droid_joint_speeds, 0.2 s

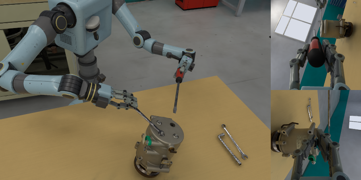R joints 14 75 102 106 -40 57, 580 -430 256, 78 48 -41, 33 23 91, 5. L joints 53 -13 49 89 -74 17, 650 -116 214, 11 -98 16, -22 -18 -96, 30. Torso joints 329. Camera 851 -938 824, -35 67 -65, 88 47 1

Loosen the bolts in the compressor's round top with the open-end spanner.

[-0.01, -0.04, 0.08, -0.19, 0.05, 0.16, 1.00, 0.01, -0.01, -0.01, -0.01, 0.01, 0.00, 0.99, 0.000]
